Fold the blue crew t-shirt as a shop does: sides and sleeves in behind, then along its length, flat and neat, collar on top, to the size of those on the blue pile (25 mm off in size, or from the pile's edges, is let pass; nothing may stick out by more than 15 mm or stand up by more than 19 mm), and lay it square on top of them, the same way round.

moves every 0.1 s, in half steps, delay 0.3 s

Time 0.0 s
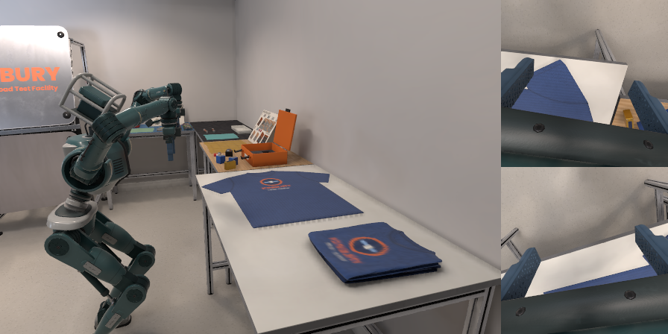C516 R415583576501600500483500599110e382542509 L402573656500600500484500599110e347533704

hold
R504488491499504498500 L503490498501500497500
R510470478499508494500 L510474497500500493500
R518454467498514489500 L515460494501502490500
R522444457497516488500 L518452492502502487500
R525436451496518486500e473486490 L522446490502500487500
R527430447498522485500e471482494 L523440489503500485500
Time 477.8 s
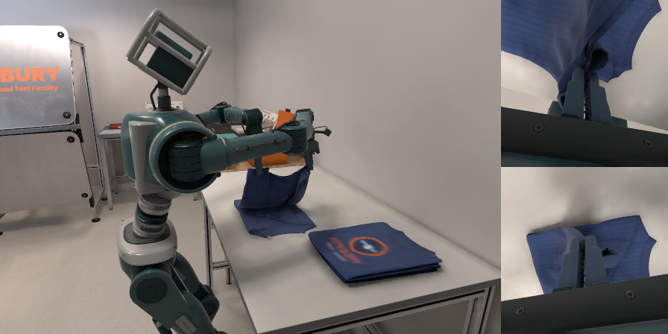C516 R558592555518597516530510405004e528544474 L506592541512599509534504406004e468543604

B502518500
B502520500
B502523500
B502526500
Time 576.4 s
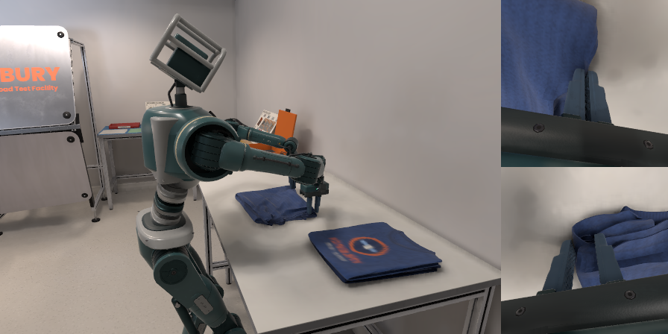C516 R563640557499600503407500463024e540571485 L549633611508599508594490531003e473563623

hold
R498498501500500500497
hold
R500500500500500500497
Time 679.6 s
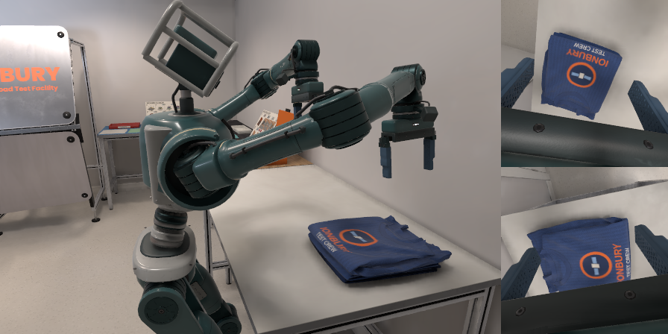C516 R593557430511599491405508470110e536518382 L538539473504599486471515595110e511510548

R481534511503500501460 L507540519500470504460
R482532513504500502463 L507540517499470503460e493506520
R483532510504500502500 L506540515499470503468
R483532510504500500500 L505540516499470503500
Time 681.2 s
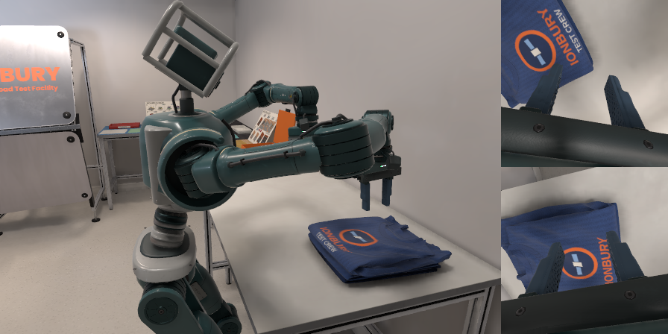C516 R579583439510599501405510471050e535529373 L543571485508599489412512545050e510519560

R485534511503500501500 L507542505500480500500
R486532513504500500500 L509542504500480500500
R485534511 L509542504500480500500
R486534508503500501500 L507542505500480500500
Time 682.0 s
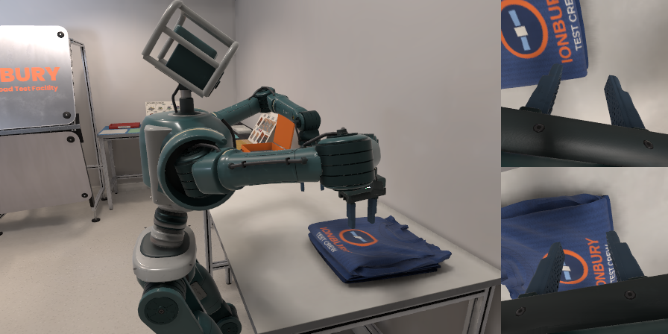C516 R573598444510599505405511471050e536534373 L547590487509599492402511515050e513524560

R487534510 L507544505499482498500
R487532510503500501500 L507544505499482498500
R485532511503500501500 L509544504500484500500e508514493
R487534510 L509544504500484500500e508512491
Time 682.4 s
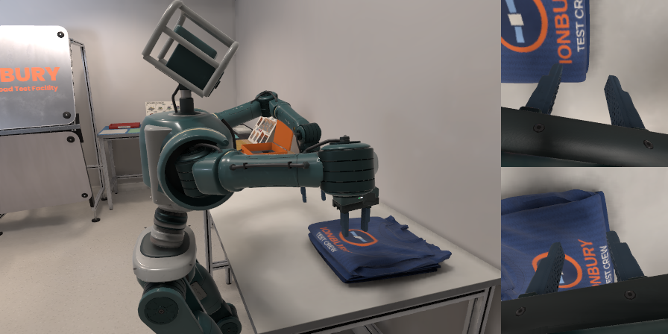C516 R570606446510599508405512472050e537538373 L549601488511599493401511498050e515529559

R487534510502502499500 L508544502499484498500
R487534510 L508544502499484498500
R488534512504500500500 L509546504501486497500
R487534510 L509544504501486497500
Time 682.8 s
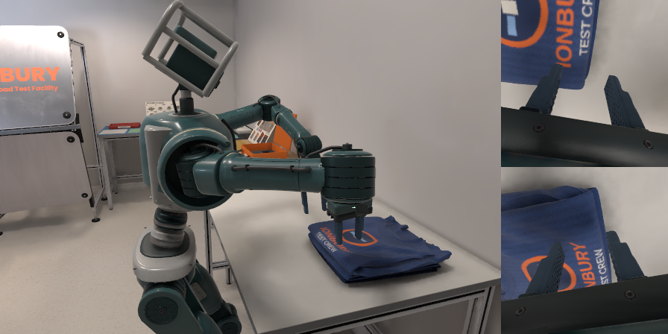C516 R567612448510599509405512472050e538540374 L550609489512599494401511487050e516532558

R489530509e505508509 L506542503499488498500
R492518507 L504526502500492500500
hold
R500500500
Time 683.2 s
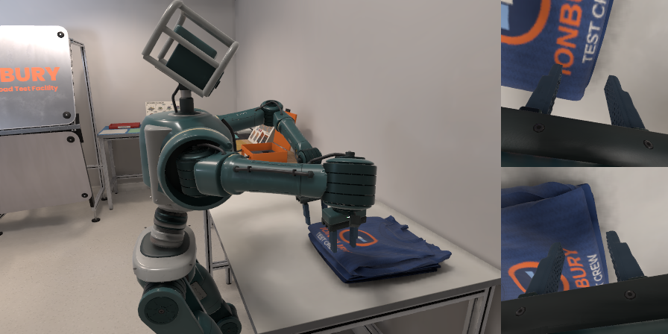C516 R564621450510599511404513473050e539544375 L552620490514599496404513475050e519538556

hold
L500500500
R500504500 L500504500
R500508500502502499500 L500508500499500498500
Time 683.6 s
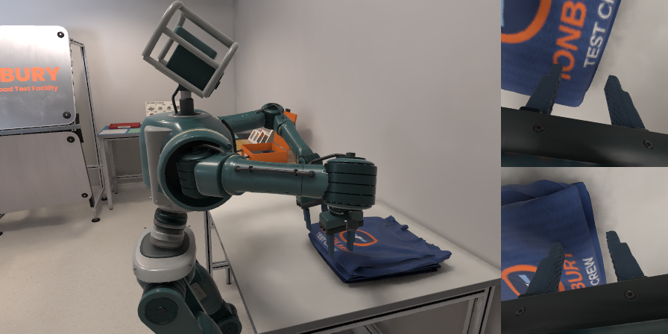C516 R564622451510599511405513473050e540544376 L553622490514599496405513473050e519539556

R500512500 L500510500
R500512500 L500512500
R500514500499500498500 L500516500502500499500
R499516498 L500518500
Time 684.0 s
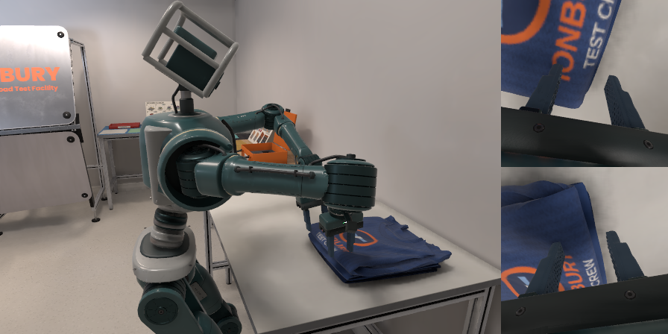C516 R564624451511599512404513474050e540545376 L553623490515599496405513473050e519539556

R499518498 L499516498
R500518500502500499500 L500516500501500497500
R500516500501500497500 L500518500
R500516500 L497518499
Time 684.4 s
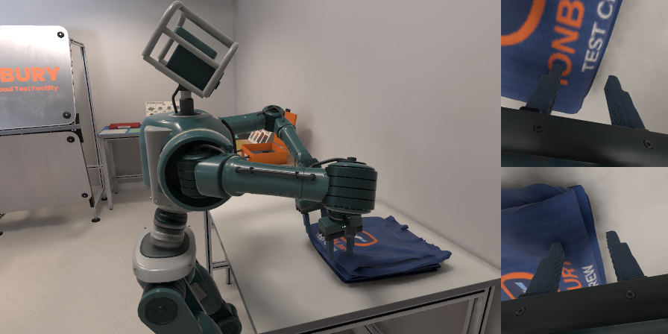C516 R563627451511599511404514474050e540546376 L553627490515599496405514473050e519541555

R498516501 L498514501
R500514500502500499500 L500512500499500498500
R500512500 L500512500
R499510498 L500510500
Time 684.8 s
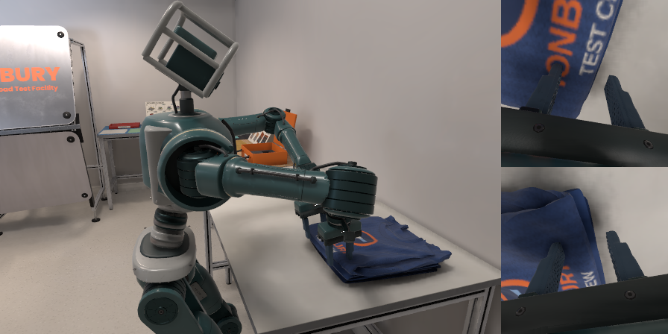C516 R563630451513599512405515474050e540548376 L552631490517599497405515473050e520543555

hold
hold
hold
R500504500499500498497 L501504502502500499497
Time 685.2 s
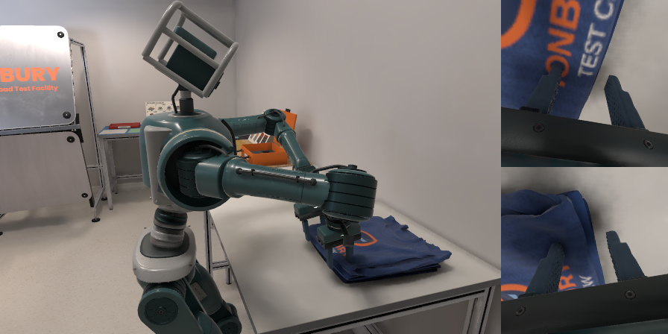C516 R563632451513598513405516474050e540550376 L553632490518598496405516473050e520544555

hold
R502504499500500500497 L503502501501500497500
R503504501501500497500 L503502501501500497497
R503504501501500497497 L503502501501500497500
L503502501501500497497
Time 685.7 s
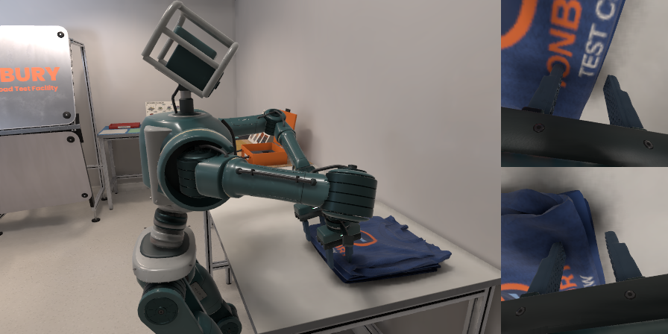C516 R564632451515598513405518474044e540550376 L553632490519598497405517473048e520544554

R502502499500500500497 L504502502e501494497
R503502501501500497500 L503502501502500499497
R503504501501500497497 L503502501501500497500
L503502501501500497497
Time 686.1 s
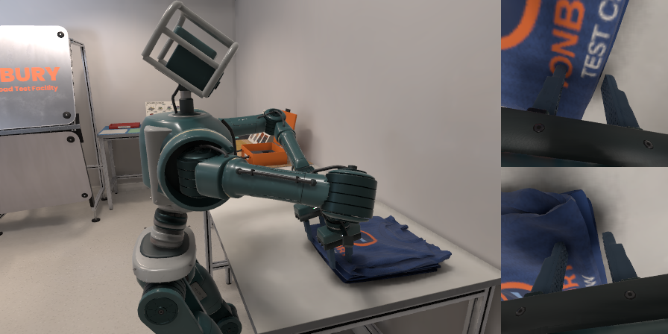C516 R564632451517598513405520474042e540550376 L554632490521598498406520473042e520544554

R503502501501502497497 L504502502501500497500
L503502501501500497497
R502504499501500497497 L503502501501500497500
R503502501501500497500 L503502501501500497497
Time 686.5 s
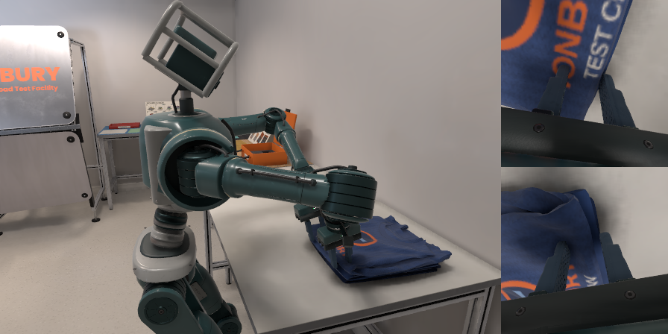C516 R565632452519597514406522474033e540550376 L554632490523597498406522473036e520543553

R503502501501500497497 L503502501502500496500
R503502501501500497500 L503502501502500496497
R503502501501500497497 L504502502501500497500
R503502501501500497500 L504502502501500497497
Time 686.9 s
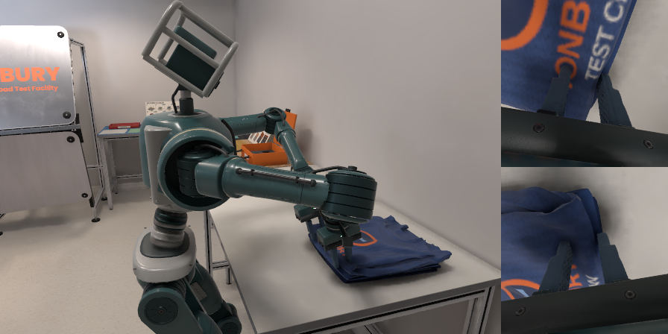C516 R566632452522597514406525475030e540550376 L555632490526597499407524473031e520543553

R503502501502500499497
L503502501500500500497
R503502501500500500497 L504502502500500500500
R504502500 L504502502500500500497
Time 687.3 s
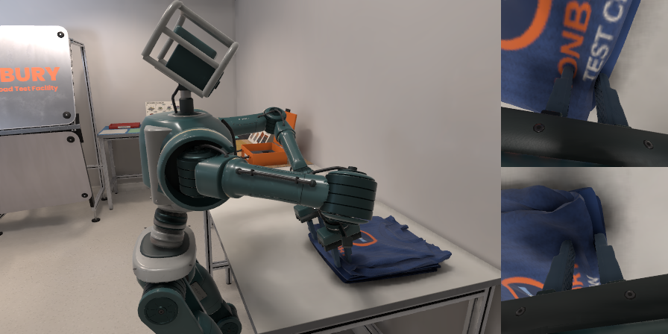C516 R566632452524596515407527475025e540550375 L556632490528596500408527473026e520543553

R504502500500500500497
R504502500 L504502502500500500497
R504502500500502500497
R505500501 L504502502501500502497
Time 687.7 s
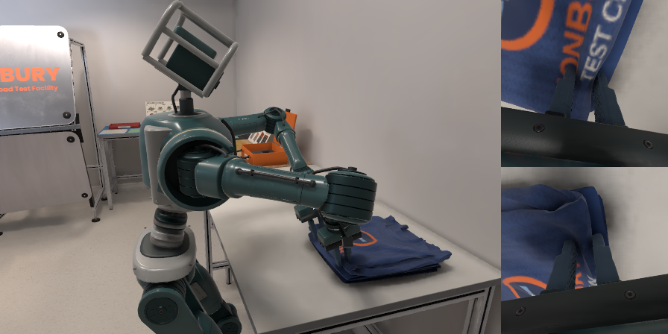C516 R567632452525596515407528475020e540550375 L556632491529596500408528473022e520543553

R505500501500500500497 L504500502
R505500501e505494504 L505500501
R505500501500500500497 L505500501500500500497
hold
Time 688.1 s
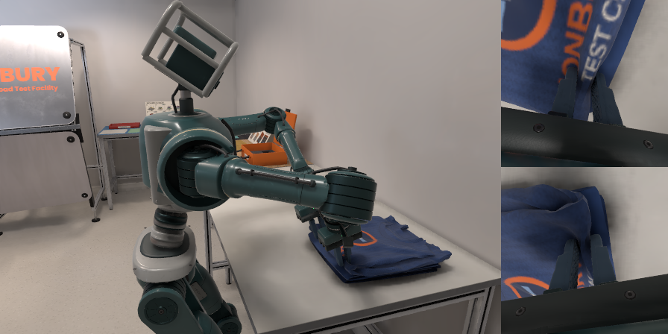C516 R567632452525596515407528475015e540551376 L557632491529596500408528473018e520543553

R503502501500500500497 L503502501500500500497
hold
hold
hold
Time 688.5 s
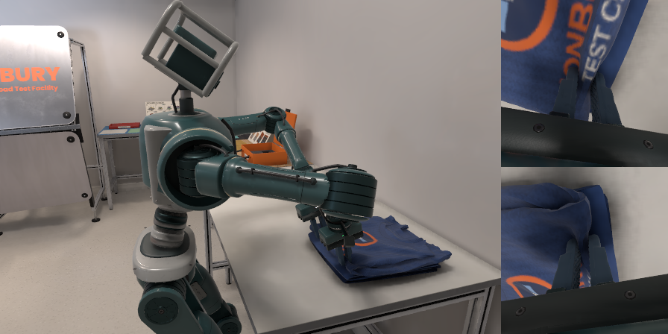C516 R568632452525596515407528475012e540550376 L557632491528596500408527473017e520542553

hold
L501502502
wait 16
R502502499498500501495 L503502501500500500492
R502502499498500501495 L503502501500500500492
R502502499500500500500 L501502502500498500493
hold
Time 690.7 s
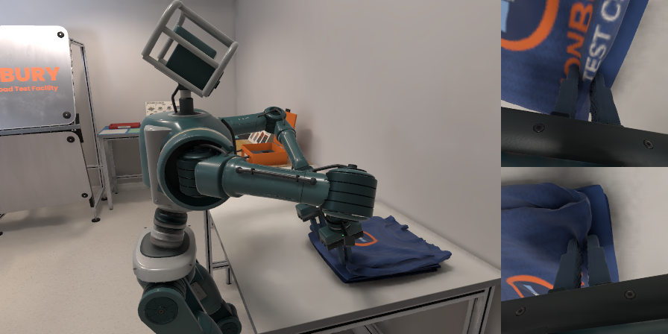C516 R568632452525596515407528475009e540550376 L557631491529596500408527473015e520542553

R500502500 L500502500500500500495
R501500502 L500502500500500500495
L500500500502500499500
R500500500501500497500 L499500498501500497500
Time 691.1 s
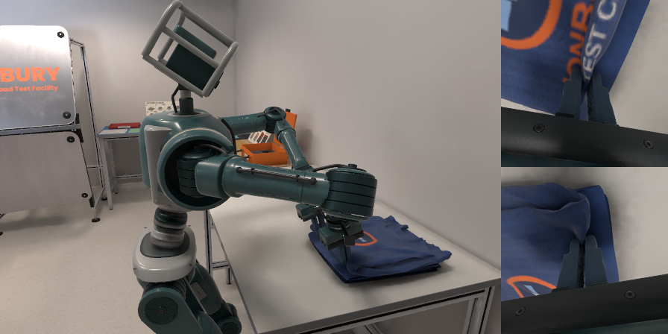C516 R568631452525596515407528475004e540549376 L557631491529596500408528473009e520542553

R499498498503500494500 L497500499501500495500
R496496498502500492500 L495498499502500492500
R496496498502500492500 L494498497502500492500
R495496499502500492490e492510486 L494496497502500492500e501498497
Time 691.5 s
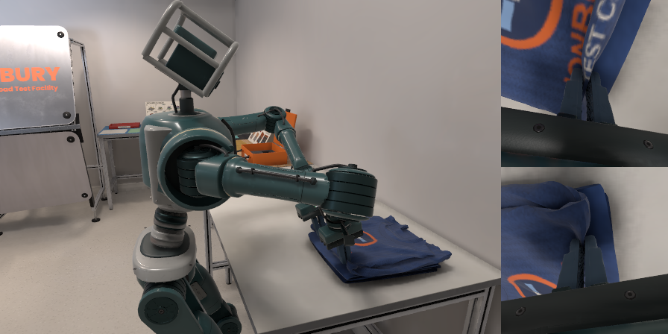C516 R568631453527595516408530475004e540549375 L557631491531595501409530473007e520542553

R494496497504500491500 L495496499502500492500
R495496499504502491500e491516484 L495498499502500492500
R495498499502502492500 L495498499502500492500
R495500499500500493500e494514490 L495500499503500494500
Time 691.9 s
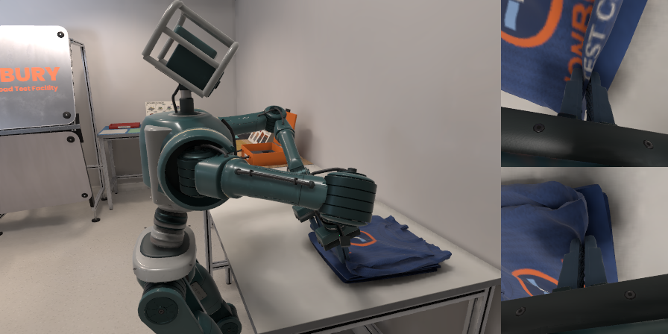C516 R567630452532593517410536476004e539550374 L556630491537593502411536473007e521541553

R495500499501500495500e491522489 L495500499501500495500
R494502497501500495500e488528484 L492500498501500495500
R492500498501500495500e487532486 L492500498501500495500
R492500498501500495500e488528488 L491500496501500495500
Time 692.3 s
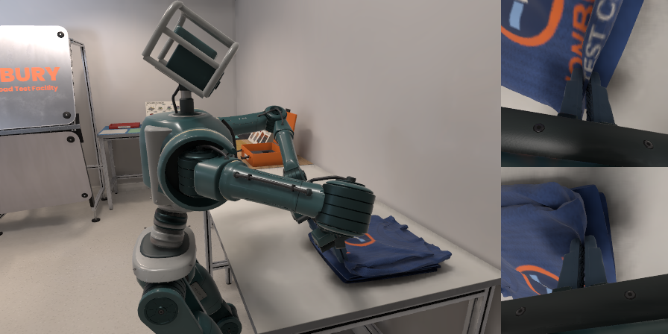C516 R566629452538591519412542477004e537553371 L555630490542591504413541474007e521541552

R494500497500500493500e488526488 L492500498501500495500e503496489
R492500498503500494500e486526487 L491500496501500495500
R492500498501500495500e487526489 L491500496501500495500
R491500496501500495500e487522489 L490502499501498495500
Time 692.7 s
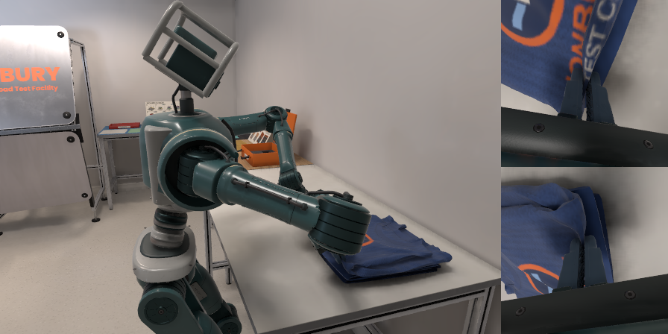C516 R564630451541589520414545477004e535560368 L553630490546589505415545474007e521542551

R489500497501502495500e488522491 L490502499501500495500
R490500499501502495500e489522493 L489500497501500495500
R489500497501500495500e487522494 L489500497502500496500
R491500496e488516491 L489500497502500496500
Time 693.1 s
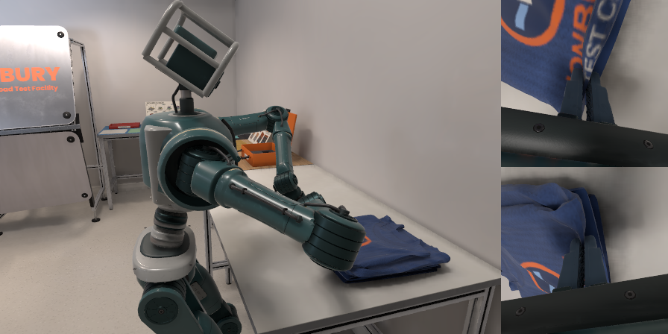C516 R562630450545587521416549478004e532565366 L552630489549587506417549474007e522541549

R495500496501500497500
L497500499
hold
hold
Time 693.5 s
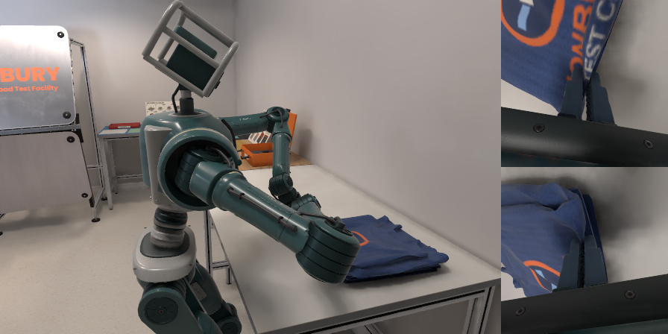C516 R560630450548585522417552479004e529570364 L549630489552585507418552475007e522542548

hold
R498500501500500500540 L500500500500500500537
Re497508499
hold
hold
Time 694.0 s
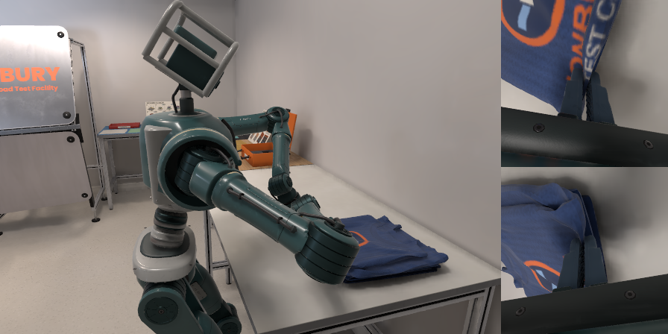C516 R560630450548585521417552479004e529570364 L549630489552585507418552475007e522542548

hold
hold
L500500500
hold
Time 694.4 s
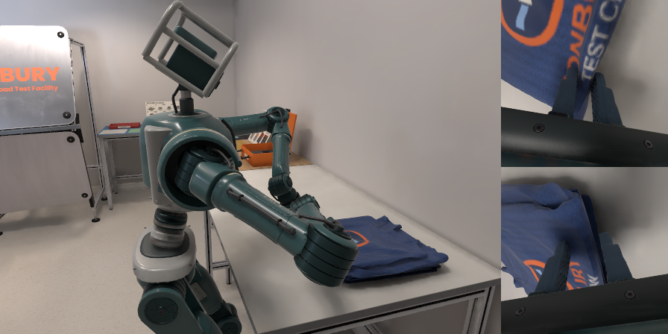C516 R560630450548585521417552479040e529571364 L549630489552585507418552475022e522542548

hold
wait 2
R498498501e495510499 L497498499
R497496499e492514498
R497496499e494512497 L497496499
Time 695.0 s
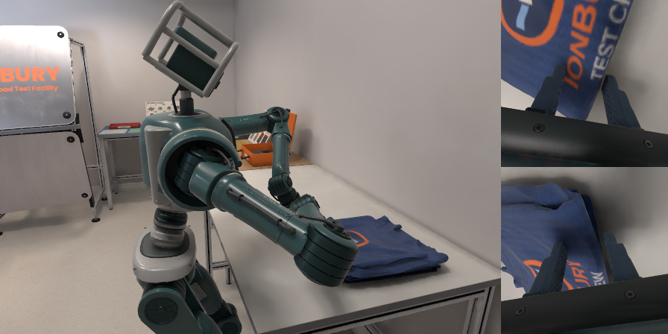C516 R560630450548585521417552479044e529571364 L549630489552585507418552475044e522542548

R496494498e494510497 L496494498
R494492497e493508495 L494492497
R489488497e493506495 L489488497
R486482496e493504495 L486482496
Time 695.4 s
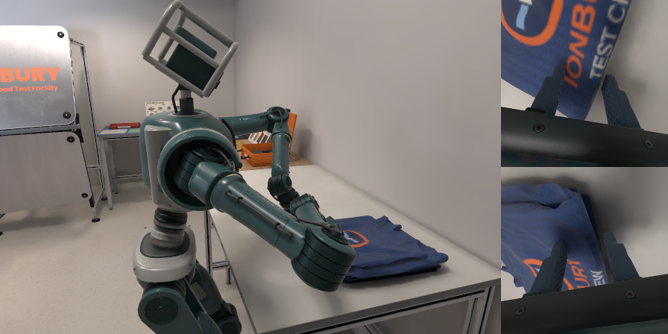C516 R560629450548585522417552479044e527573363 L549629488552585507418552475044e522542548

R486476496e492506493 L486476496
R486474496e493506495 L485474495
R488476495 L488474495
R491476496 L492476498
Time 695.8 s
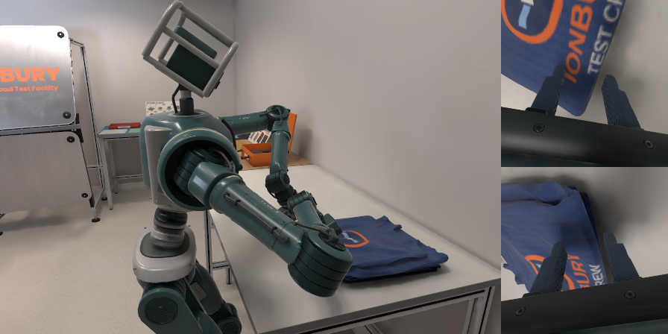C516 R557626449548585522417552479044e526574362 L547626488552585507418552475044e522540547

R497476499498498501500 L497476499498498501500
R504476500496496500500 L503476501497496502500
R511476503496492500500 L509476504495492503500
R518476503492486502500 L516476507493486504500
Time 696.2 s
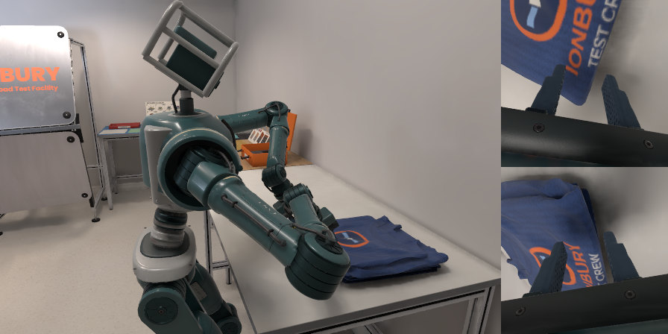C516 R555621448548585522417552479044e525574361 L544621487552585507418552475044e522536548

R524474505488482503500 L520474511489480504500
R529474506485478502500 L526472513485478506500
R534474506485474502500 L530472515486474508500
R538474506483470503500 L531474517486470508500
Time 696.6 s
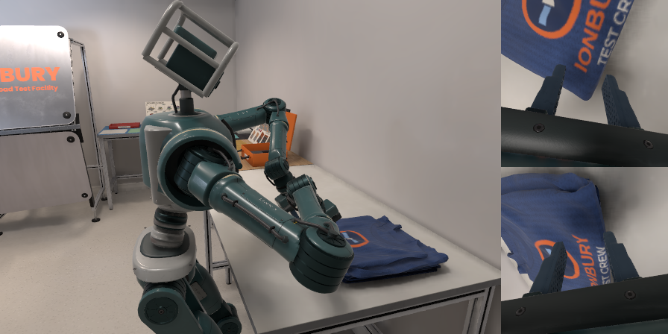C516 R558615449545587521419550470044e528570362 L546615488550587507420549466044e519533552

R540476505483468503500 L532476516483468507500
R541478506483468503500e521472520 L535478517483468507500
R541480506483466503500 L536480518483468507500
R541482506483466503500 L536484518485468506500
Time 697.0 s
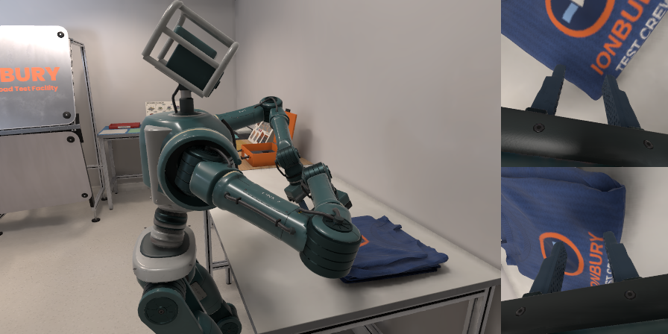C516 R564610450541589519425544451044e531566365 L552610491544590507425541448044e517533556

R538486506485468502500 L534488519487468505500
R539490503488472500500 L533490518489470504500e498500504
R536496502488474500500 L531496517490472503500e500500500
R534498503490474499500 L530498515490474503500
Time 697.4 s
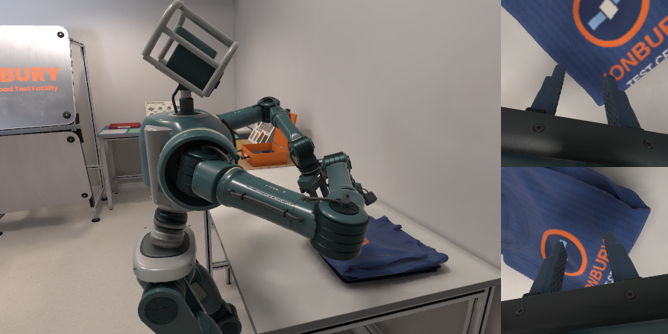C516 R574605451533593516441534426044e536561371 L560605495537593505441528425044e516534560

R533500504489476497500 L528500516491476501500
R533500501489476497500 L529500518491476501500
R533498501490476499500 L529500518492476502500
R533498501490476499500 L531500517492476502500
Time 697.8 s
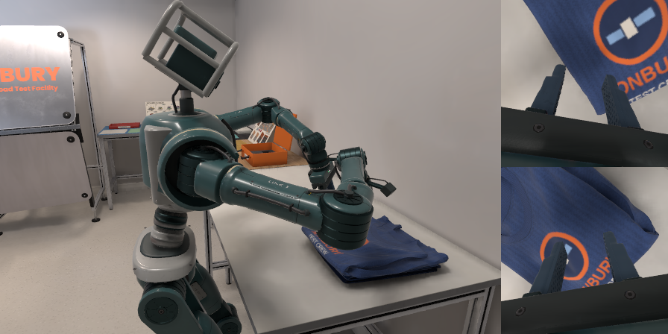C516 R581604452530594515456528415044e538559373 L566604498533594505455521413044e516534560

R533500501489478497500 L530500515491478501500
R532500500489478497500 L529500518491478501500
R534498499488478500500 L530500520493476500500
R535498500488478500500 L530500520494476501500
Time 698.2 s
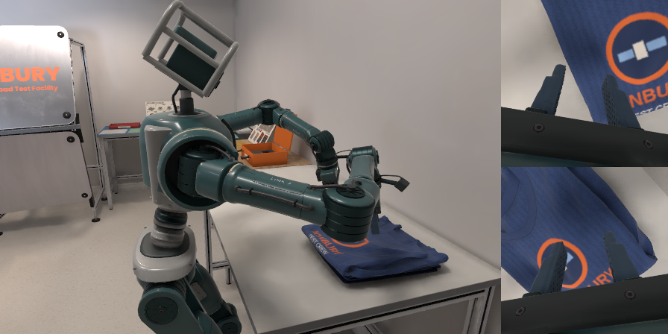C516 R589604453529595512474520405044e541558379 L574604502531595505474514404044e516537561

R535500500489476497500 L531500517494478501500
R534502499489476497500 L532500519493478500500
R536500498487478498500 L530500520493476500500
R536498498487480498500 L530500520493476500500
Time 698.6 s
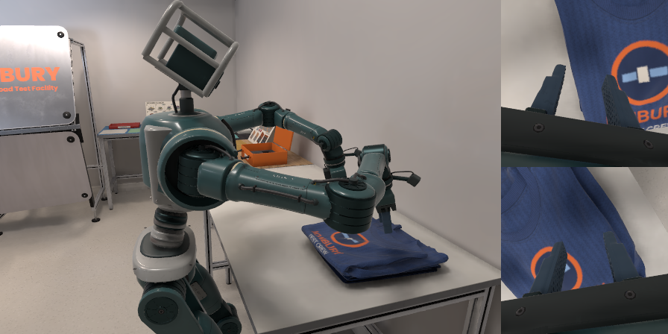C516 R595604453528596509489512401044e543557382 L579604506529596505489509401044e516538560

R536498498489478497500 L532500519493478500500
R535500496489478497500 L532500519493478500500
R535500496487480498500 L531500521495478499500
R536500498487480498500 L531502521495478499500
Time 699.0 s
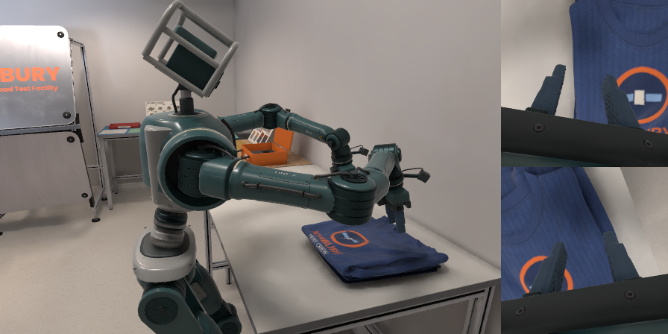C516 R604604452528596504508502400044e545555389 L587604511528596505508502400044e518540559

R527500498492484498500 L525500515496484500500
R513500499497492499500 L511500507497492499500
hold
hold
